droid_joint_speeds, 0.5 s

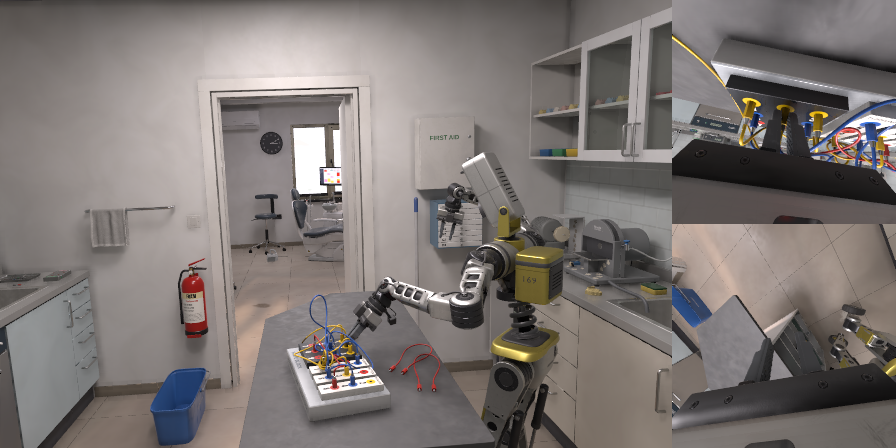R joints 120 53 -86 108 -76 102 -58, 416 -225 289, 25 0 -97, -88 -42 -23, 32. L joints 111 116 -114 127 41 -75 -109, 316 561 88, 41 53 -74, -80 61 0, 9. Torso joints 474. Base. Camera -643 1641 679, 67 -73 -15, -74 -67 -4

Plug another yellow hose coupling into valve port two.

[0.00, 0.00, 0.00, 0.00, 0.00, 0.00, 0.00, 0.71, -0.01, -0.05, 0.02, -0.06, 0.09, -0.02, -0.02, 1.00, -0.001, 0.000, 0.000, 0.000]
